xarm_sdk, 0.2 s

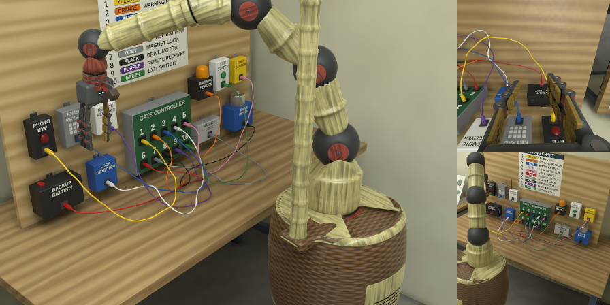R 497 492 1080, 12 3 -99, -22 98 1, 54. Base. Camera -887 1087 1733, 71 -55 -43, -61 -79 0
arm.set_servo_cartesian([496.9, 491.5, 1080.2, 179.7, 6.9, -167.6])
arm.set_gripper_position(349)
base.move(0.0, 0.0, 0.0)

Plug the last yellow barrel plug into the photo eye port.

arm.set_servo_cartesian([468.4, 466.4, 1089.7, 180.0, 6.4, -167.6])
arm.set_gripper_position(449)
base.move(-0.1, 0.0, 0.0)
